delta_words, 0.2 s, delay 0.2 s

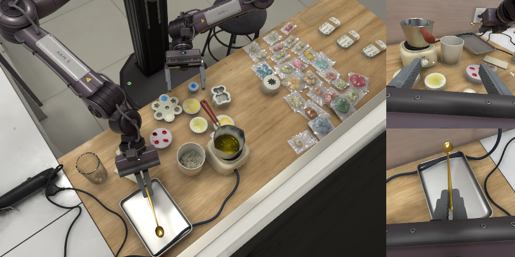R -93 835 195, 26 64 -72, -94 -1 -34, 6. L 11 807 524, 11 18 -98, -99 0 -11, 96. Camera 937, 4 90 42, 100 -4 0

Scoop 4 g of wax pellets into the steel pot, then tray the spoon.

R up 1 near 1 close 6 L right 0 tipaway 0
